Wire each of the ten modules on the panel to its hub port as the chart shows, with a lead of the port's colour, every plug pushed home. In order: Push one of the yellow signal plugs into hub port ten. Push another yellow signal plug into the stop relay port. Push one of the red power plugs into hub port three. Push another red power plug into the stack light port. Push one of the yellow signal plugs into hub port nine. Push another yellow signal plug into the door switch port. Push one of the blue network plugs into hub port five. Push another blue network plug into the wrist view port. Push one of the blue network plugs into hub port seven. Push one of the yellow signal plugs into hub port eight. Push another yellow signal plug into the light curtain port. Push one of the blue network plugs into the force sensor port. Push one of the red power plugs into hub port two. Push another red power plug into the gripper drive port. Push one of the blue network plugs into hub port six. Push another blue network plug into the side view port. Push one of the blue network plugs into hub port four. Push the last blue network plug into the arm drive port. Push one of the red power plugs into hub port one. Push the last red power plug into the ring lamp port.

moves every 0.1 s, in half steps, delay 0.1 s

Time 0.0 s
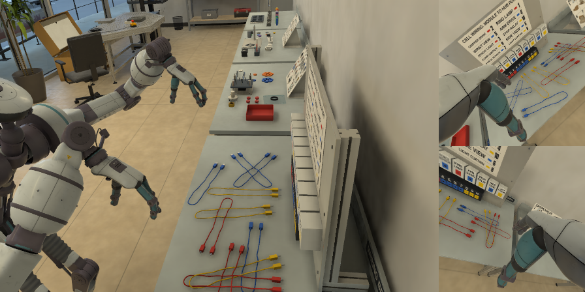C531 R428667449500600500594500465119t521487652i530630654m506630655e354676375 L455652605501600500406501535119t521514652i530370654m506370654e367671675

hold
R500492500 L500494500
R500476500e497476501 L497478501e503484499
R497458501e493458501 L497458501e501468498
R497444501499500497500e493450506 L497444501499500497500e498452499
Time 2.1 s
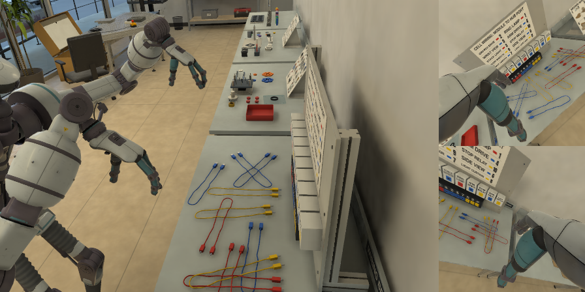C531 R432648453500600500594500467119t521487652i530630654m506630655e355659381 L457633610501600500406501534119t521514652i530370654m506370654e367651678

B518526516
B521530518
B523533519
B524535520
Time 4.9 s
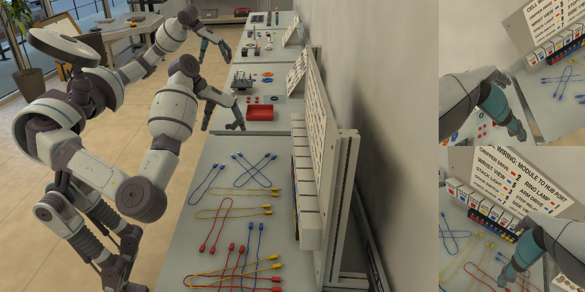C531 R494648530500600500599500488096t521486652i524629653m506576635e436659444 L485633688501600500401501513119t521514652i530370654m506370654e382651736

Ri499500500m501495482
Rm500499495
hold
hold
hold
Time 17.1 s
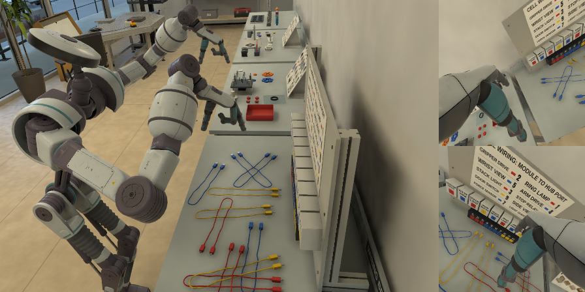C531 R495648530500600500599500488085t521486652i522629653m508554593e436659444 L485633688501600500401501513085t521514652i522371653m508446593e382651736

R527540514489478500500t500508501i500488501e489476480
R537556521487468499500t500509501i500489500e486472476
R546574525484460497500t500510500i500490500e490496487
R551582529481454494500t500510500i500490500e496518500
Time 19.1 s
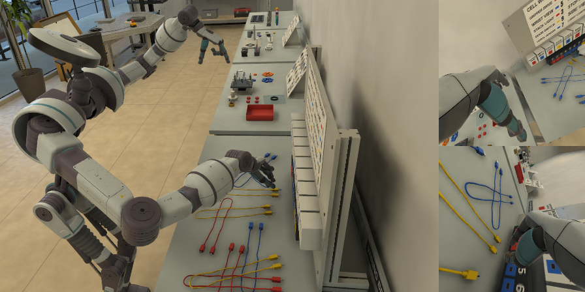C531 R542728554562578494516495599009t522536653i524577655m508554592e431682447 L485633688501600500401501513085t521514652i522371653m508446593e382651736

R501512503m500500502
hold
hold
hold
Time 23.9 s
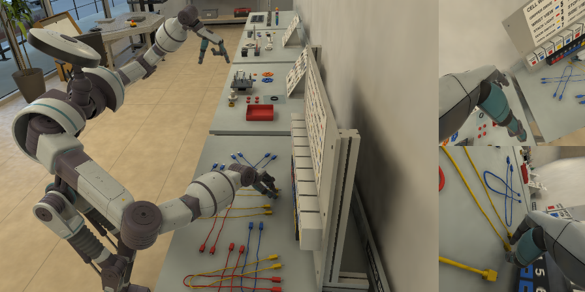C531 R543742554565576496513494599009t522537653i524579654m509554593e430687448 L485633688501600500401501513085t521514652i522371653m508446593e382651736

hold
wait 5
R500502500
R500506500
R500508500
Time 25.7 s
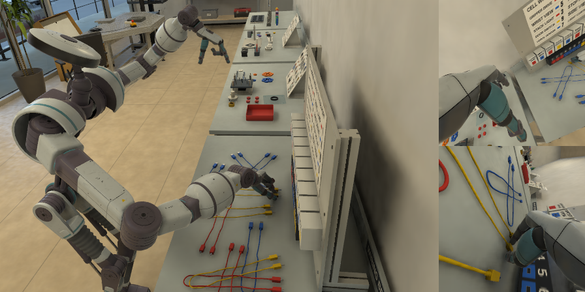C531 R543744554565576496513494599009t521538654i524579654m509554593e429688448 L485633688501600500401501513085t521514652i522371653m508446593e382651736

hold
Rt501499500
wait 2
R501500498t501502500
Rt500506500i500497501
hold
Rt500505500i500495500
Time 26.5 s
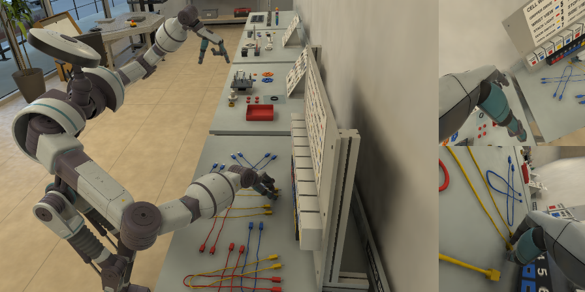C531 R543744553565576496513494599005t521541653i524578655m509554593e429688448 L485633688501600500401501513085t521514652i522371653m508446593e382651736

Rt500505500i501493500
Rt501503499i501495499
Rt501512496i502488496m500500497
Rt502520492i503481492m500499496
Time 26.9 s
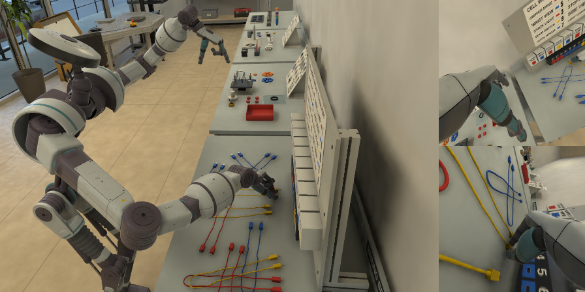C531 R543744553565576496513494599001t521543654i524574656m509554593e429688448 L485633688501600500401501513085t521514652i522371653m508446593e382651736

Rt503523491i504478491m500500496
Rt503522492m500500496
Rm500500496
Rm500500496
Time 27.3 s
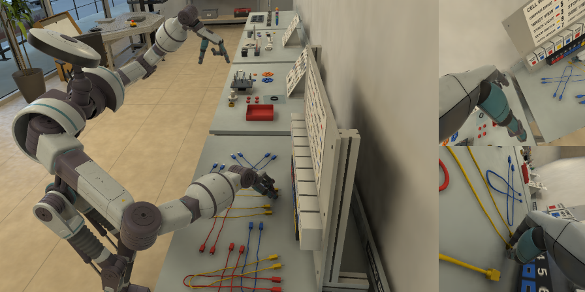C531 R543744553565576496513494599000t521545653i525573655m509554588e429688448 L485633688501600500401501513085t521514652i522371653m508446593e382651736

Rm500500496
hold
Rt504522493m500500496
hold
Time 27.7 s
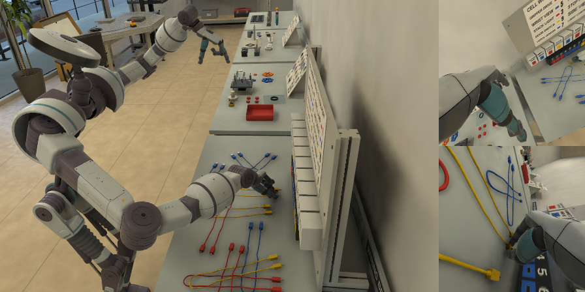C531 R543744553565576496513494599000t520545653i525573655m509554583e429688448 L485633688501600500401501513085t521514652i522371653m508446593e382651736

hold
Rt505522492m500501498
hold
hold
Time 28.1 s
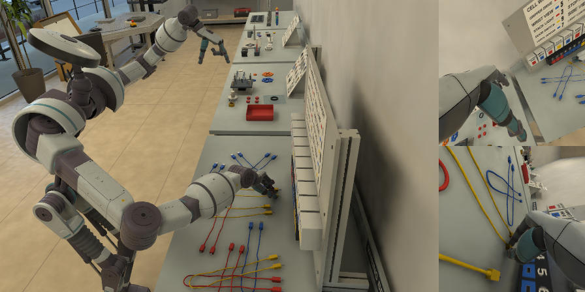C531 R543744553565576496513494599000t520545653i525573655m509555579e429688448 L485633688501600500401501513085t521514652i522371653m508446593e382651736

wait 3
R500494500499500502500
R499486497
R500470491
R496460479
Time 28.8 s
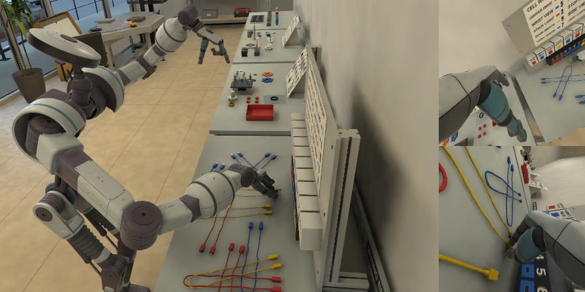C531 R543742553564577496513495599000t521545653i525573655m509555579e429687448 L485633688501600500401501513085t521514652i522371653m508446593e382651736

R496446461
R492442444
R491446428
R489460416
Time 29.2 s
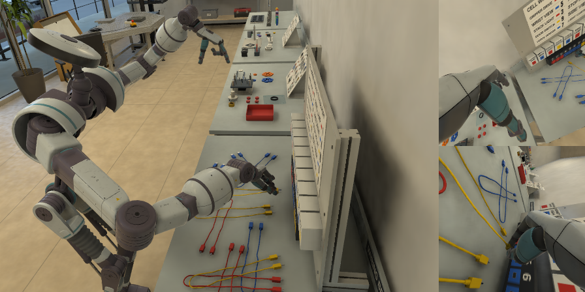C531 R542732545564576496513495599000t521545653i525573655m509555579e427681441 L485633688501600500401501513085t521514652i522371653m508446593e382651736

R490474406t506522492
R488488400e455472445
R486498399
R487498398
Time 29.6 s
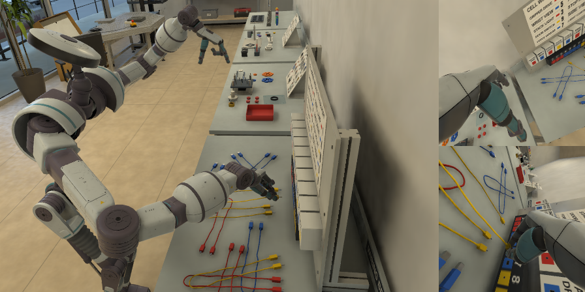C531 R540726526564576496513495599000t522545653i525573655m509555579e418675429 L485634688501600500401501513085t521514652i522371653m508446593e382651736

R488500398
R490504404
R497514418e467496476
R506522437
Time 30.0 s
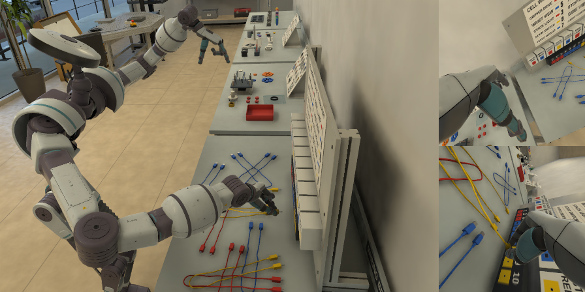C531 R537726507564577496513495599000t522545653i525573655m509555579e407673420 L485633688501600500401501513085t521514652i522371653m508446593e382651736

R515530461
R520532480
R518522493
R512516499
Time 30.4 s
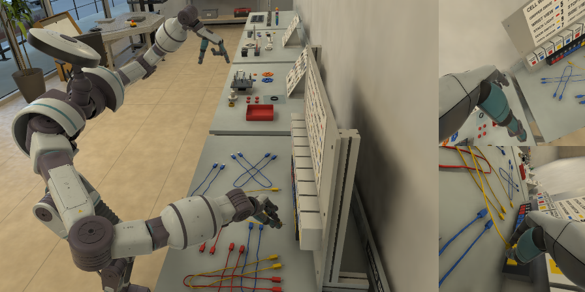C531 R539731495564577496512494599000t522545653i525573655m509555579e405675419 L485633688501600500401501513085t521514652i522371653m508446593e382651736

hold
R501502498
hold
hold
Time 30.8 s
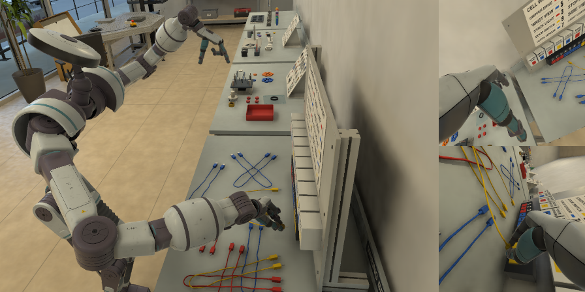C531 R541734495564577496513494599000t522545653i525573655m509555579e406676420 L485633688501600500401501513085t521514652i522371653m508446593e382651736

hold
hold
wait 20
Rt506522491i502479492
hold
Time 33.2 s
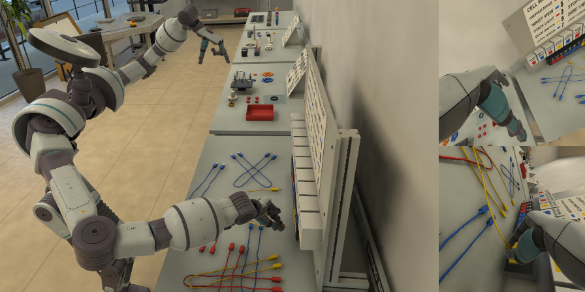C531 R541734495564577496513495599000t522545653i525573655m509555579e406676420 L485633688501600500401501513085t521514652i522371653m508446593e382651736

hold
hold
hold
R515500500501506498500t503522492
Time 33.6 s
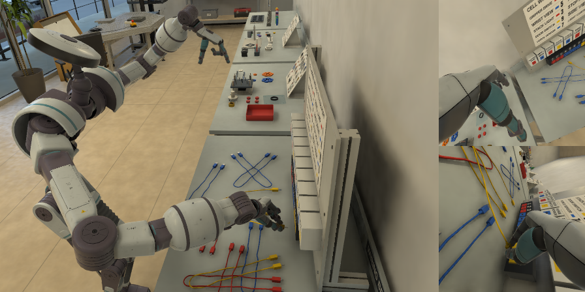C531 R541734495564577496513495599000t524544653i524573655m509555578e406676420 L485633688501600500401501513085t521514652i522371653m508446593e382651736

R529500500500510496500
R524500500
R513500501
R509500500
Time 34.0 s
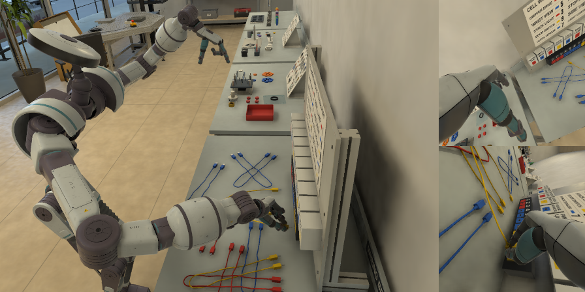C531 R546734495565576493517494598000t524544653i524573655m509555578e408676422 L485633688501600500401501513085t521514652i522371653m508446593e382651736

R507500499t502522492m500501500
R507500499
R507500499
hold
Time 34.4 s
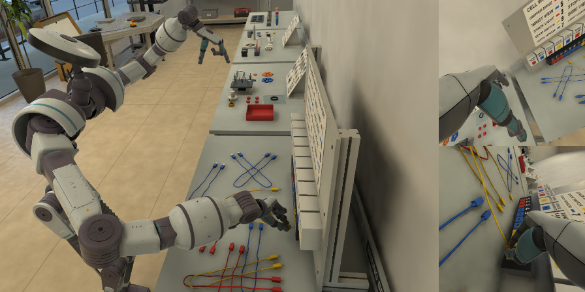C531 R547734494565575493517494598000t524544653i524573655m509556578e409677423 L485633688501600500401501513085t521514652i522371653m508446593e382651736

R504500500
R505500498
R505500498t501522492
R505502498
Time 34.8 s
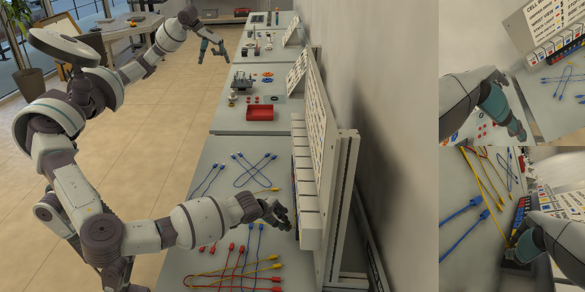C531 R548733494565575493517494598000t524544653i524573655m509556578e410677423 L485633688501600500401501513085t521514652i522371653m508446593e382651736

hold
hold
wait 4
Rt500522492
hold
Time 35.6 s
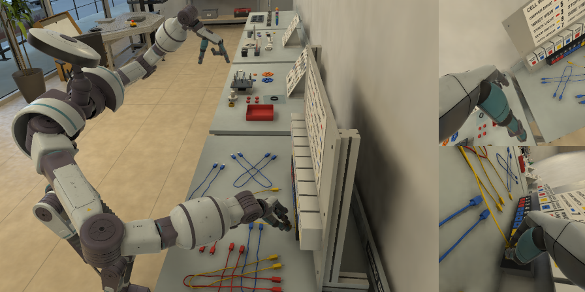C531 R548733494565576493517494598000t524545653i524573655m509556578e410677424 L484633688501600500401501513085t521514652i522371653m508446593e382651736

hold
hold
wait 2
Rt499522492i504478492
hold
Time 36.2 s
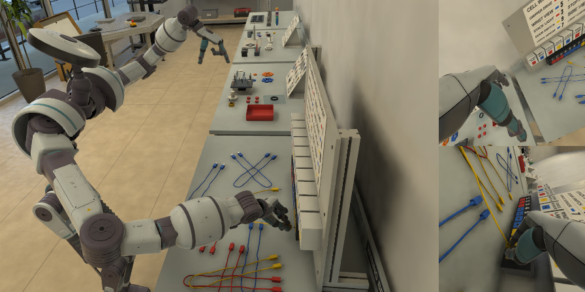C531 R548733494565576493517494598000t524545653i524573655m509556578e410677424 L484633688501600500401501513085t521514652i522371653m508446593e382651736

hold
hold
hold
hold
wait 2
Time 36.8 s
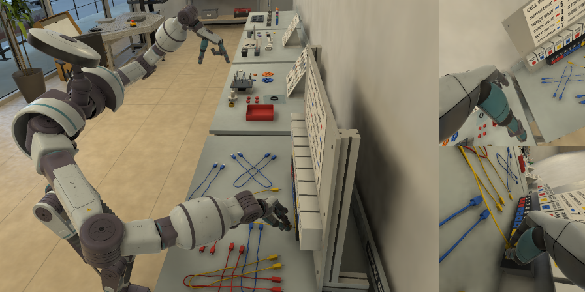C531 R548733494565576493517494598000t523545653i525574655m509556578e410677423 L484633688501600500401501513085t521514652i522371653m508446593e382651736

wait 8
R502502501
R496502500
R490502502e494492493
R488500501
R491496500
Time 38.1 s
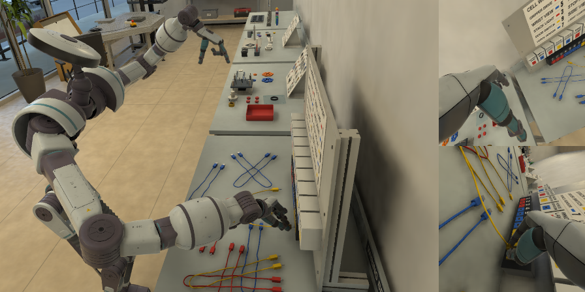C531 R547734494565575493517494598000t520545652i525574655m509556578e409676423 L485634688501600500401501513085t521514652i522371653m508446593e382651736

R496500500
hold
hold
hold
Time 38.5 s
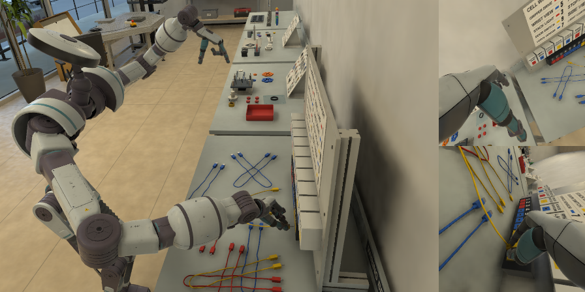C531 R546734495565575493517494598000t519545652i525574655m509556578e409676422 L485633688501600500401501513085t521514652i522371653m508446593e382651736

hold
hold
Rt504521493
hold
hold
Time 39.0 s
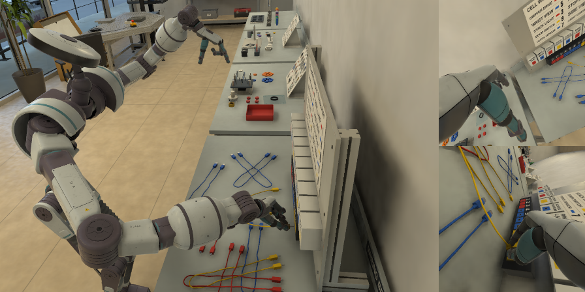C531 R546734495565575493517494598000t519545652i525574655m509556578e409676422 L485633688501600500401501513085t521514652i522371653m508446593e382651736

hold
hold
Rt505521493
hold
hold
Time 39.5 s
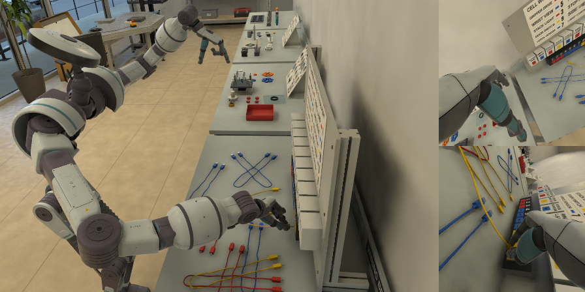C531 R546734495565575493517494598000t520545653i525574655m509556578e409676422 L485633688501600500401501513085t521514652i522371653m508446593e382651736

hold
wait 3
Rt505521493
hold
hold
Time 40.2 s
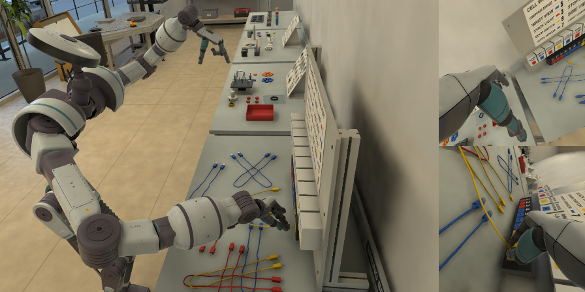C531 R546734495565575493517494598000t520545653i525574655m509556578e409676422 L485633688501600500401501513085t521514652i522371653m508446593e382651736

hold
hold
Rt506521492
hold
hold
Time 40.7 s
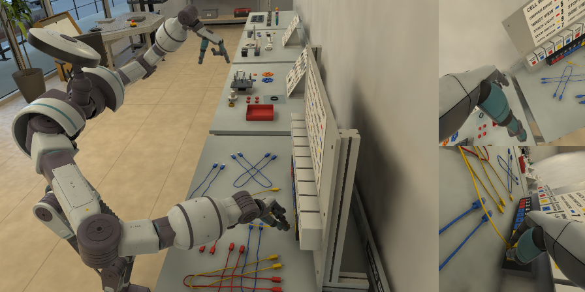C531 R546734495565575493517494598000t521545653i525574655m509556578e409676422 L485633688501600500401501513085t521514652i522371653m508446593e382651736

hold
hold
hold
R500500500500504500500
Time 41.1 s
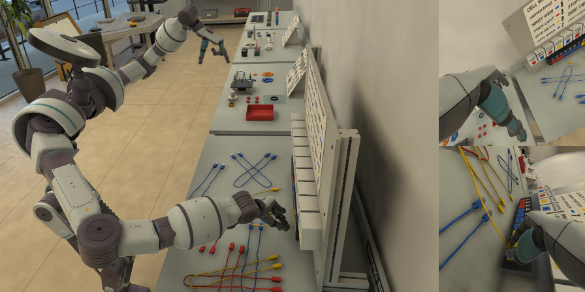C531 R546734495565575493517494598000t522545653i525574655m509556578e409676422 L485633688501600500401501513085t521514652i522371653m508446593e382651736

R502500501500506500500
R504500502
R506500501500502500500
R507500499
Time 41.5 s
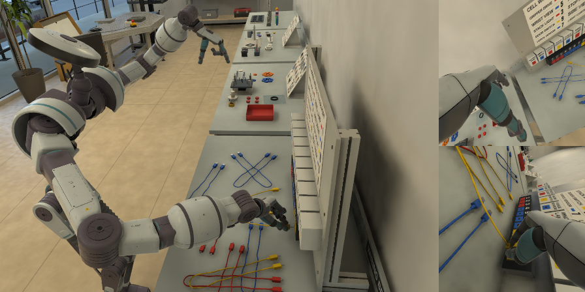C531 R546734495565575491520494598000t522545653i525574655m509556578e409675422 L485633688501600500401501513085t521514652i522371653m508446593e382651736

R505500498
R505500498
R504500500
R504500500
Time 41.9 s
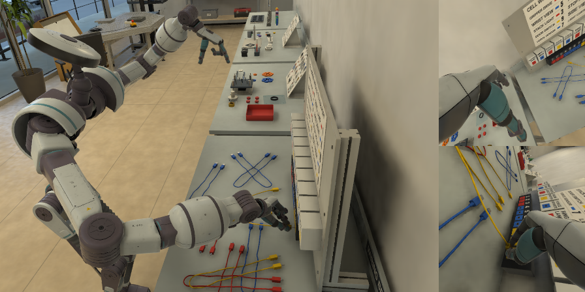C531 R548734494565575491520494598000t522545653i525574655m509556578e410676423 L485633688501600500401501513085t521514652i522371653m508446593e382651736

R504502500
hold
hold
R501500498
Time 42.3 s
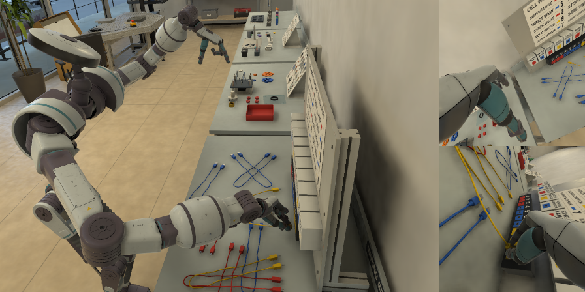C531 R548734495565575491520494598000t522545653i525574655m509556578e410676423 L485633688501600500401501513085t521514652i522371653m508446593e382651736

hold
hold
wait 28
R507502499
R513504499
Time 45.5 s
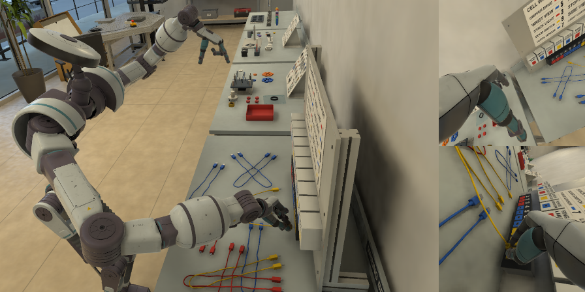C531 R548734494565575491520494598000t522545653i525574655m509556578e410676423 L485633688501600500401501513085t521514652i522371653m508446593e382651736

R516504498
R519504497
R521504496
R524506495
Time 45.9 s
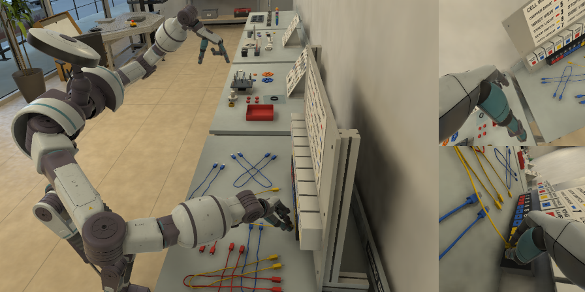C531 R550734494565576491520494598000t523545653i525574655m509556578e412677425 L484633688501600500401501513085t521514652i522371653m508446593e382651736

Rt500522492
hold
R512506497
R505506498
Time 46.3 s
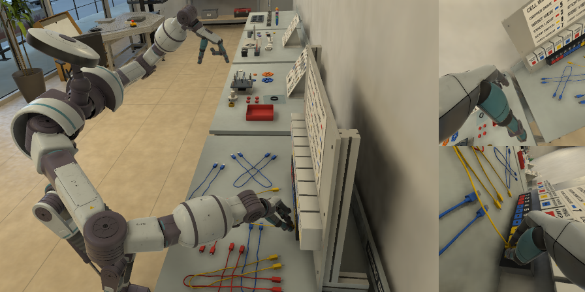C531 R551734494565576491520494598000t524544653i525573655m509556578e412677425 L484633688501600500401501513085t521514652i522371653m508446593e382651736

R503506499
R503504499
hold
hold
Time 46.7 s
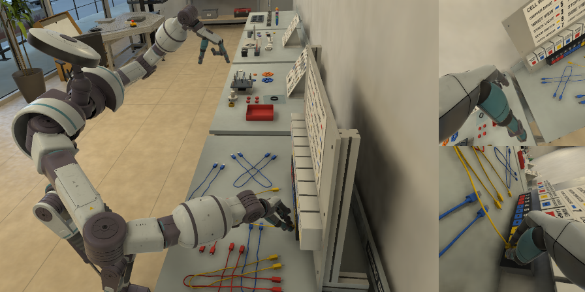C531 R550734494565576491520494598000t522545653i525573655m509556578e412677425 L485633688501600500401501513085t521514652i522371653m508446593e382651736

hold
hold
hold
hold
hold
Rt503521493
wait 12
Rt504522492
hold
hold
